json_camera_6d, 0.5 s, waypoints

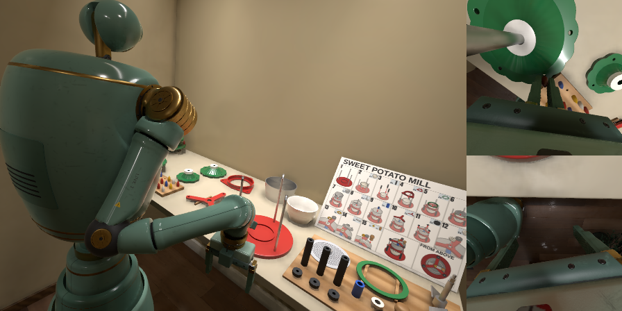R -15 334 611, -11 94 32, 90 23 -37, 110. L -406 24 1128, -11 94 31, 99 13 -5, 13. Base. Camera 508, 11 -94 -32
{"right": {"position": [-0.015, 0.334, 0.611], "rotation": [0.419, -0.242, 0.875, 0.901, 0.232, -0.367], "gripper": 0.110}, "left": {"position": [-0.406, 0.024, 1.128], "rotation": [0.093, -0.303, 0.948, 0.990, 0.132, -0.054], "gripper": 0.013}, "base": [0.000, 0.000, 0.000]}

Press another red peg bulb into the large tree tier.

{"right": {"position": [-0.015, 0.334, 0.611], "rotation": [0.419, -0.242, 0.875, 0.901, 0.232, -0.367], "gripper": 0.110}, "left": {"position": [-0.407, 0.035, 1.131], "rotation": [0.092, -0.303, 0.949, 0.990, 0.131, -0.054], "gripper": 0.000}, "base": [0.000, 0.000, 0.000]}
